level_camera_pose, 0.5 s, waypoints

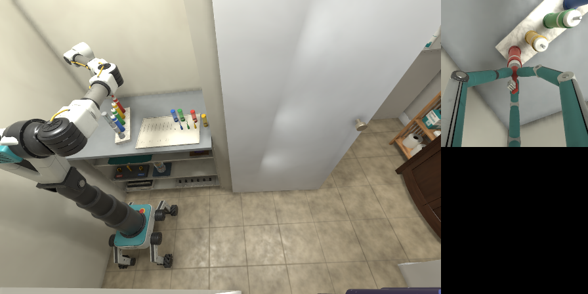R -822 795 1082, -2 100 1, -83 -1 -56, 9, tips 0 -10 199, 9 6 198, -10 6 199. Base. Camera 998, -8 81 59, 100 9 0
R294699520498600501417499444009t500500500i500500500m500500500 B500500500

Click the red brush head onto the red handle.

R295705520498600501417499444007t500515495i481490491m520489491
